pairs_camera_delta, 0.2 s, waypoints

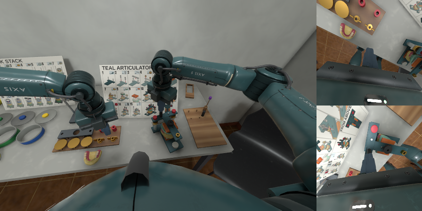R 13 13 508, 0 70 72, 75 47 -46, 0. L -192 98 436, 0 70 72, 92 -29 28, 0. Base. Head -8 46. Camera 534, 0 -69 -72

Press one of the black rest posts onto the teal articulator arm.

R: position x=+0 y=+0 z=+0 | L: position x=+0 y=+0 z=+0 | base forward=+0 left=+0 turn_left=+0.0
